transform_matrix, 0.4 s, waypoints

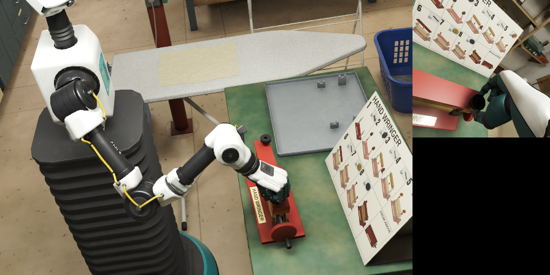R 512 -381 180, 0 0 -100, 98 -22 0, 16, tips 13 26 124, 16 69 126, 6 45 75, -10 41 66, -21 40 60. Base. Camera 405 -1348 1291, -4 75 -66, 99 -7 -14
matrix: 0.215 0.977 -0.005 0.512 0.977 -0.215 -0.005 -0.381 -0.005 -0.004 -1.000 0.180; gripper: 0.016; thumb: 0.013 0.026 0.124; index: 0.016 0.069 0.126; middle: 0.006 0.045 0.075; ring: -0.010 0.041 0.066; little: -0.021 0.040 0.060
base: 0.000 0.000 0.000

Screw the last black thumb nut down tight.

matrix: 0.216 0.976 0.000 0.512 0.976 -0.216 0.001 -0.380 0.001 0.000 -1.000 0.181; gripper: 0.024; thumb: 0.013 0.020 0.124; index: 0.017 0.074 0.125; little: -0.022 0.040 0.059
